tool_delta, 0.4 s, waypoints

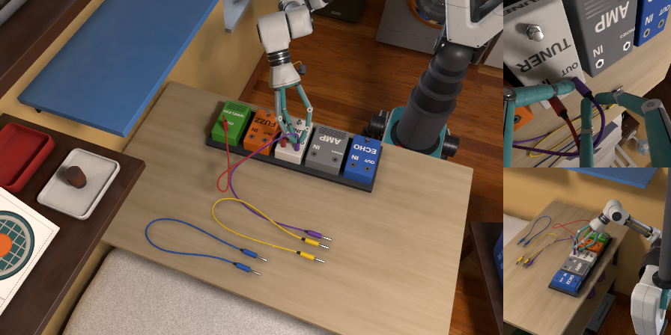R 103 958 702, 23 74 -63, 25 -67 -70, 21, tips 0 -25 200, 3 16 201, -9 4 200. Base. Camera 1842, -2 84 53, 100 2 0

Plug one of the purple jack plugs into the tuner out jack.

R501500489500500500510t500503500i518495498m487509499 B500500500
